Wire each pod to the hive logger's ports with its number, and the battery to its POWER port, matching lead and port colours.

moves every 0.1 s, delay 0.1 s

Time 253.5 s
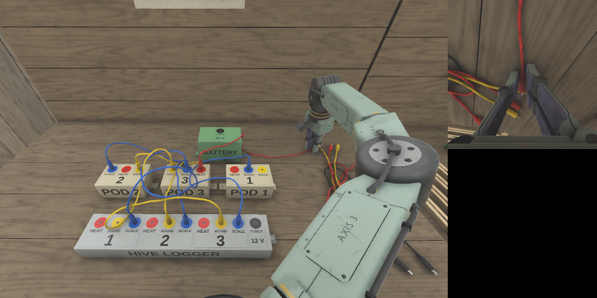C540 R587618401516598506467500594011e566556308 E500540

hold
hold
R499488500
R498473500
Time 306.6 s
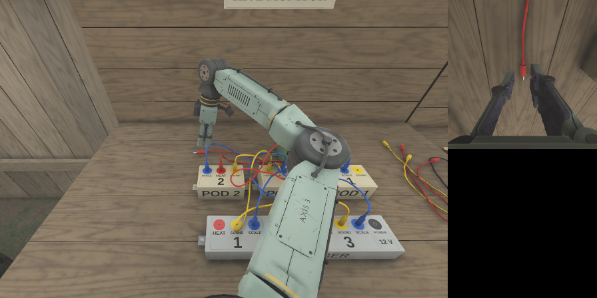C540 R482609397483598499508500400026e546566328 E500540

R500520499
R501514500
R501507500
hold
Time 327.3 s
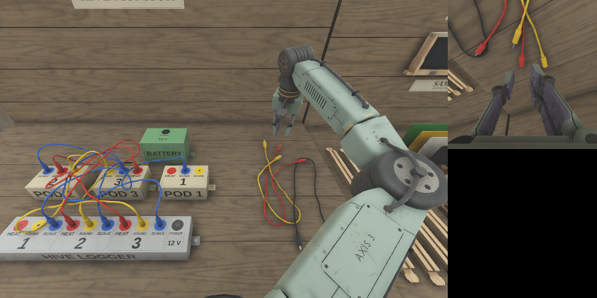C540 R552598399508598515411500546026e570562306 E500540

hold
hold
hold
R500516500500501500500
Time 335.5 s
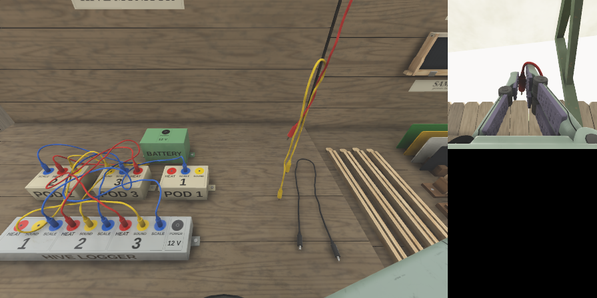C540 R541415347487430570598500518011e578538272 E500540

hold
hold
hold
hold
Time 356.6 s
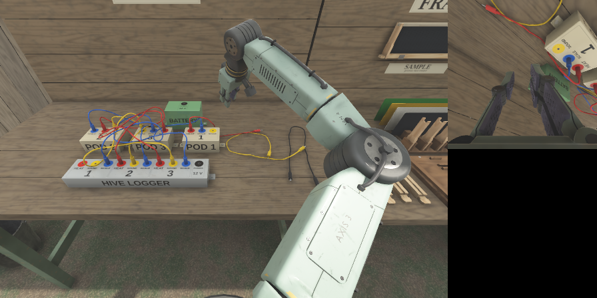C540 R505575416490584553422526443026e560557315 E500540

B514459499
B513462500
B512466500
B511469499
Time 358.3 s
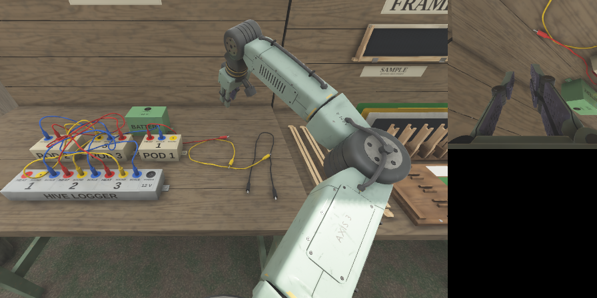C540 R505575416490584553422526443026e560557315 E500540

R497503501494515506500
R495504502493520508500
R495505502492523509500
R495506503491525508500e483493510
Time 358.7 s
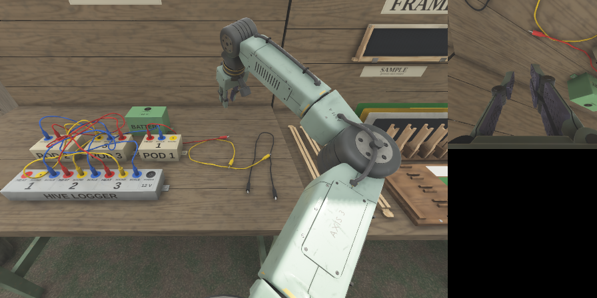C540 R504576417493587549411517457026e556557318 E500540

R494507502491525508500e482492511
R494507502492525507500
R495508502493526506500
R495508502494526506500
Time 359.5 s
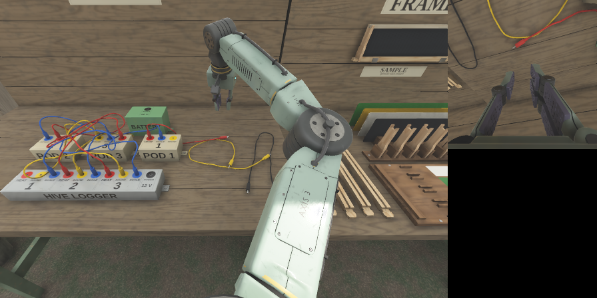C540 R499583418504596529405494531026e541554327 E500540

R496511501495527502500
R496512501495527502500
R496513501496528501500
R497514501496528500500e479503508
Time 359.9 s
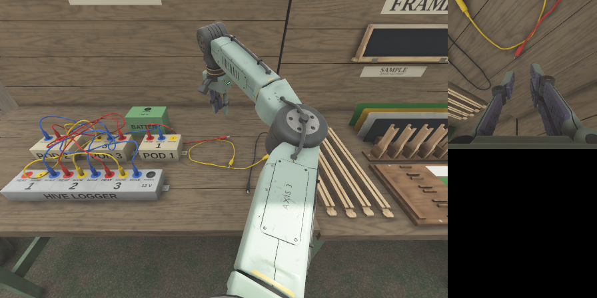C540 R498588419510598519425495566026e533555332 E500540

R497515500496527500500e480502507
R497515498497523500500
R497517497498519499500
R498521499499511499500
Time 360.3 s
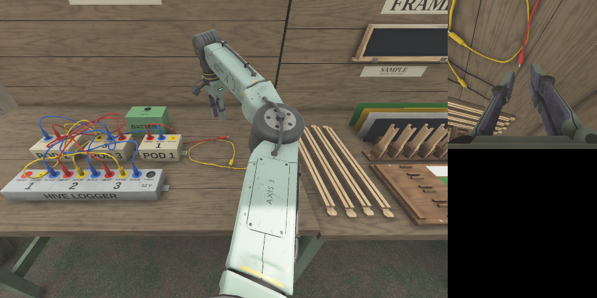C540 R496594419515599508456499590026e525556335 E500540

R498523502
R499515502
R500505500500500500500
hold
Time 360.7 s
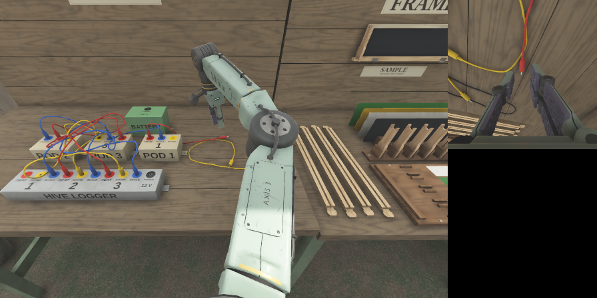C540 R495602419516598506465500594026e524561336 E500540

hold
R510508504499501503493
R520517507498502507500
R523525507497503510500
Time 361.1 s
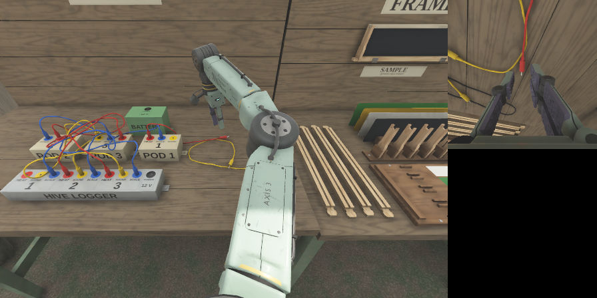C540 R497603420515599505466500594025e525562336 E500540

R518527505497504510500
R511525503498503508500e507512501
R504522502499501505500
R501516501
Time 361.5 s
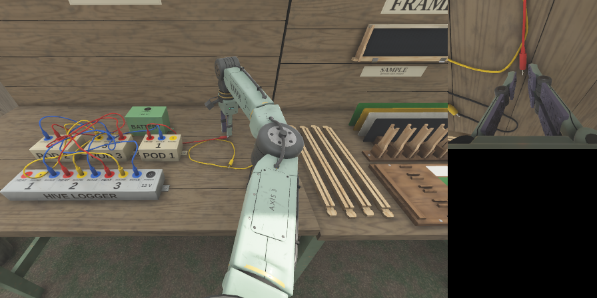C540 R504614422501600500470500595019e529568336 E500540

R499512500
R495505498
R489501496
R485501496
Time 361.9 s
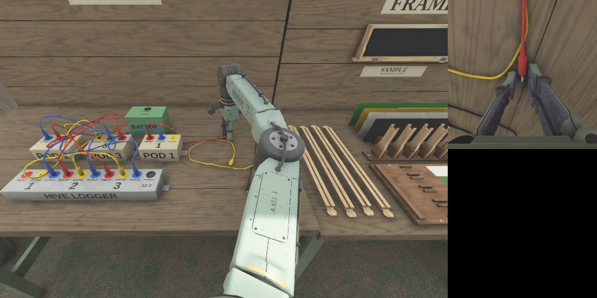C540 R504619422500600500470500595019e530571336 E500540

R485501496
R485501495
R486501495500500499500
R490500497501500495500
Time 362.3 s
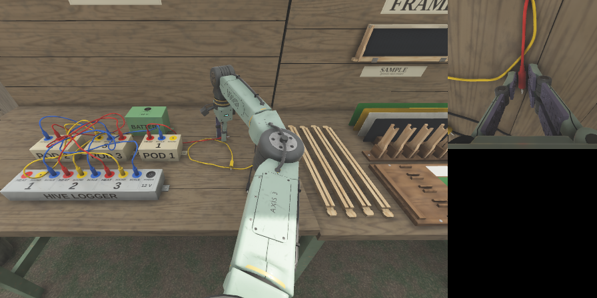C540 R498619420500600500470500595019e529572336 E500540

R495500499502500492500
R497499500503500490500
R498499500503500490500e494492502
R499500500502500493500
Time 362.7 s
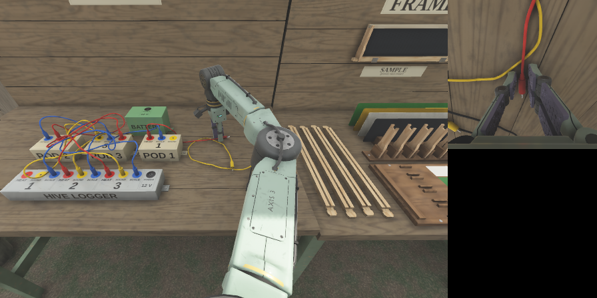C540 R495619419510599503470500595019e528570337 E500540

hold
hold
R502500501
R504499501
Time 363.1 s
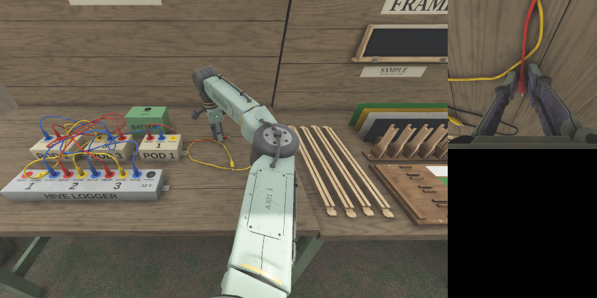C540 R495619419516599505470500595019e527569337 E500540

hold
R501501500
hold
R500501500
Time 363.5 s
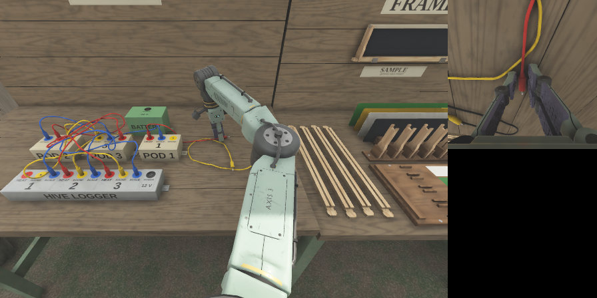C540 R496619419516599505470500596019e527569337 E500540

hold
hold
R500501500500500500481
hold
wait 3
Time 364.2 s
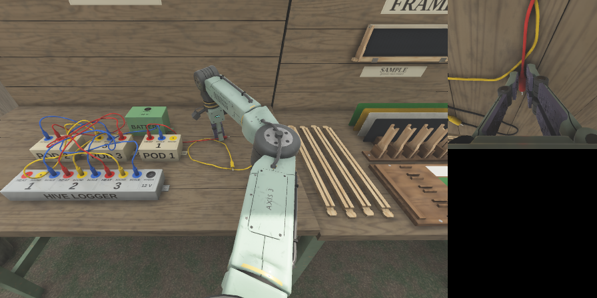C540 R496619419516599505470500596012e528569336 E500540

hold
hold
hold
hold
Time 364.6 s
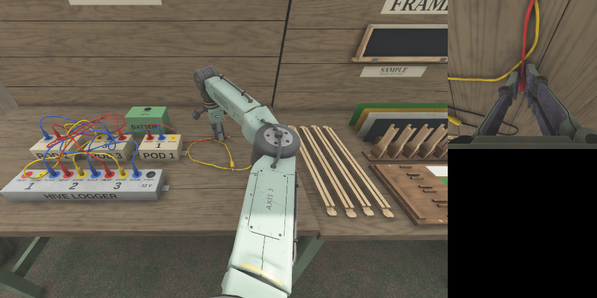C540 R496619419516599505470500596011e528569336 E500540

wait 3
R500501500
hold
R499501499
hold
R500501500
R500499500
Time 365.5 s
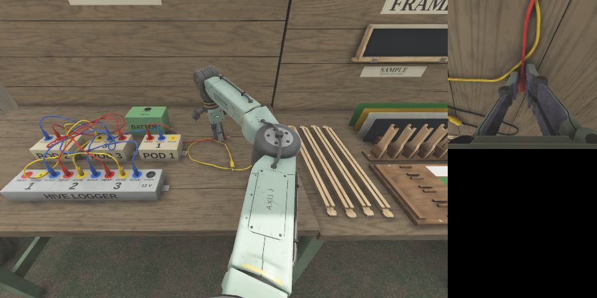C540 R496619419516599505470500596011e528569336 E500540

R500488500
R499473500
R497454500
R495443499500499499500e483470499
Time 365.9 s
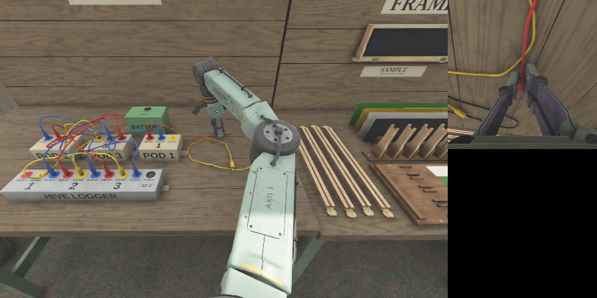C540 R495611419516599505470500595011e527567336 E500540

R492441497501493500500e487466496
R489443496502485500500
R487448495503478500500
R484456494503474500500
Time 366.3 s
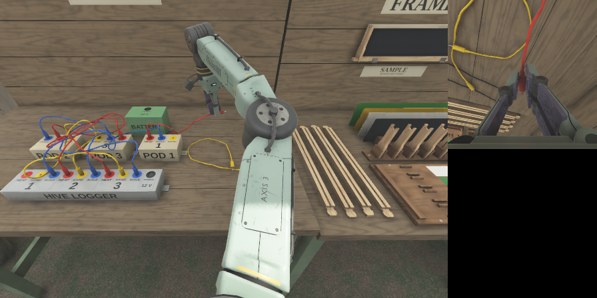C540 R491586418515598510456498590011e521553335 E500540

R482461493504472499500
R481464493504472498500
R479467492504472498500e501483492
R478470491505472497500e503484492
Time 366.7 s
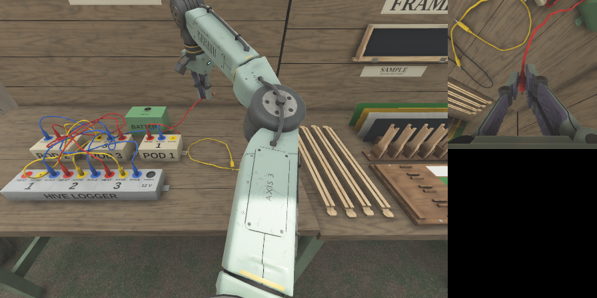C540 R483569414510597521423495564011e522546332 E500540

R477473490505473496500e503487493
R475475489505472496500e501489495
R473479489506473495500e501492495
R472481488507473494500e501492495
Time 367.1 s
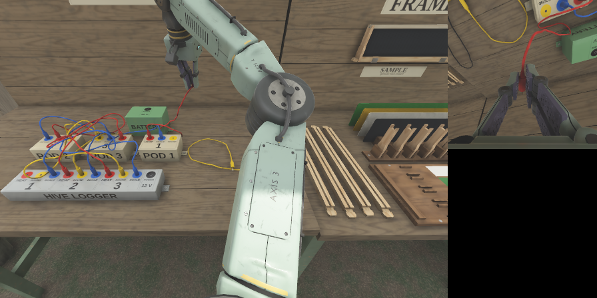C540 R473557410505595532404496527011e523540329 E500540

R471482486507473493500e500492496
R470484485506473493500e500493497
R469487485507473492500e499494498
R469489485508474491500e498495498
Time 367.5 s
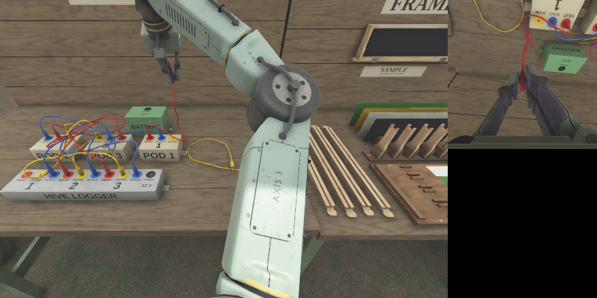C540 R460550404500591543401506487011e523537327 E500540

R468491484508474490500e496502502
R467492484508474490500e494507505
R467495483508475489500
R467496483509476489500
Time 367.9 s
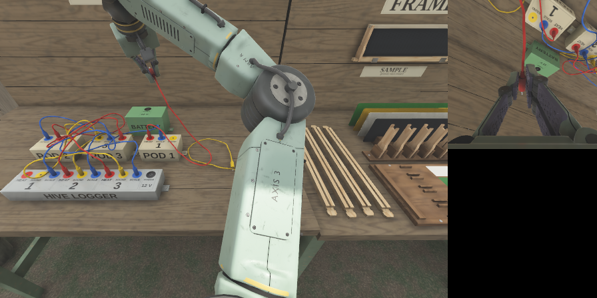C540 R447546397495585553415524453011e521537328 E500540

R467497482510476488500e491503504
R466499481510476487500e489506506
R466501481510477487500e488502504
R465502480510477486500e487501503
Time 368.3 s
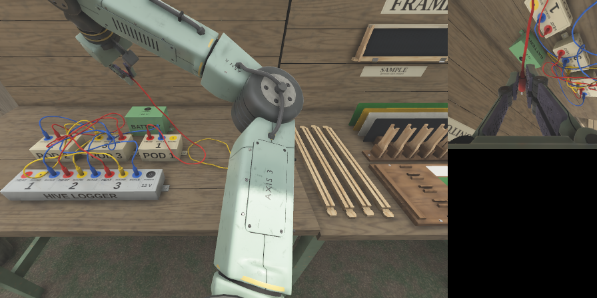C540 R432545389490578562443546432011e517538329 E500540

R467503481511479485500e483507506
R465505480511479485500e482507506
R465506480512479485500
R466507479512479484500e482502503
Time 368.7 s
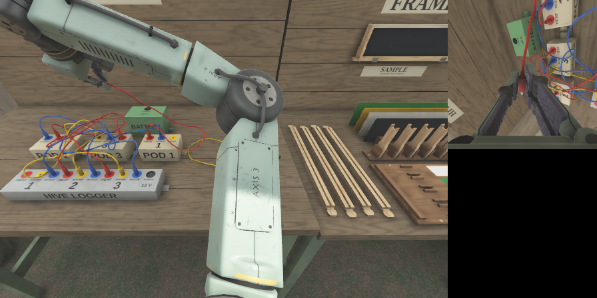C540 R417547381485570570479567429011e510539331 E500540

R467508479512481483500e479506505
R466511479512481482500
R467511480513482482500e478503502
R467512479513482482500e476508503
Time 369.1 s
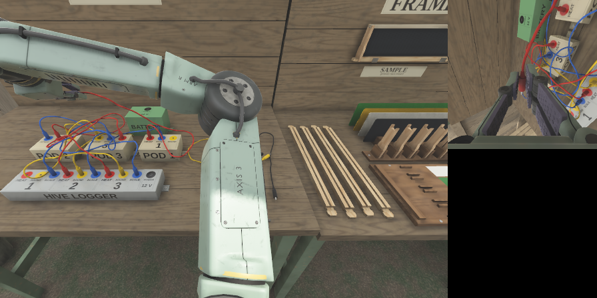C540 R403551372481560577518580442011e502540332 E500540

R468514480513483482500e476505501
R468514480514484481500e474507501
R469514480514485481500e474505499
R469517481514485481500e475502497
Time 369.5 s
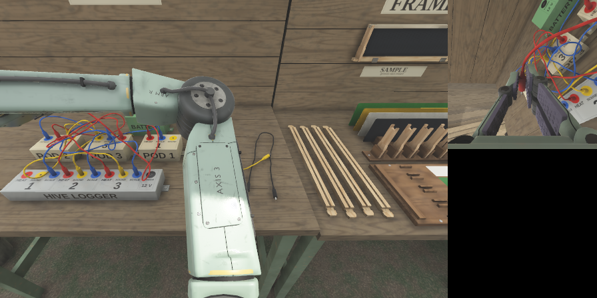C540 R389557363476550583552579467011e491543333 E500540

R470518481514485480500e474506498
R471518481515486479500e473506497
R472520483515488479500e474500493
R473521484515488479500e474503493
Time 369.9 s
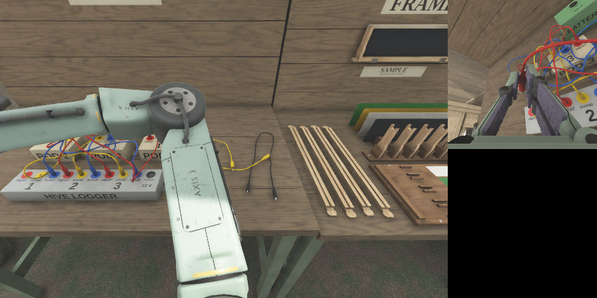C540 R376565355472539588578563497011e479545332 E500540

R474521486515489479500e474509495
R475522487515490479500e474506493
R476523488516490479500
R477524490517491479500
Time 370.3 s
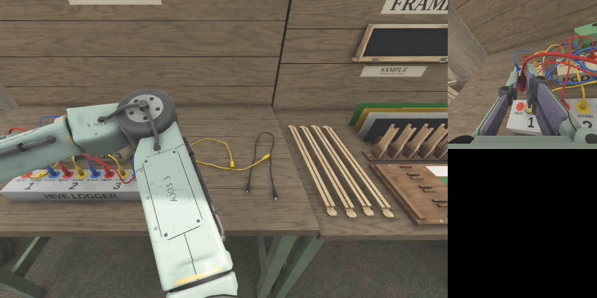C540 R364574349469528591592533522011e468547329 E500540

R477528493515493480500
R475532497512494483500
R475534505507496490500
R477533513
